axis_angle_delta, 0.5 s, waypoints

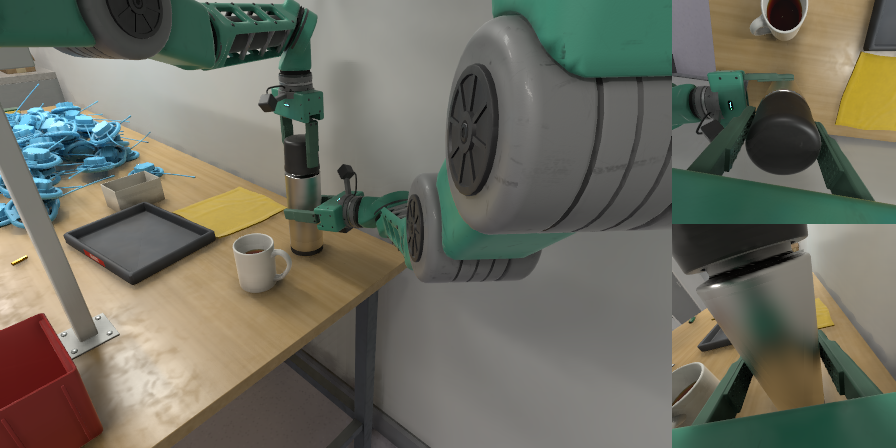R 602 -80 107, 63 75 -20, 76 -64 -1, 74. L 595 -87 223, -1 0 -100, 82 57 -1, 72. Camera -188 -101 504, 87 -6 -49, -8 -100 -2

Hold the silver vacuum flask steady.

right position: -0.2 0.3 0.0; rotation: -0.08 -0.06 0.99 3.4; gripper: 6.4
left position: 0.1 -0.1 -0.5; rotation: -0.01 -0.01 -1.00 55.4; gripper: 6.3
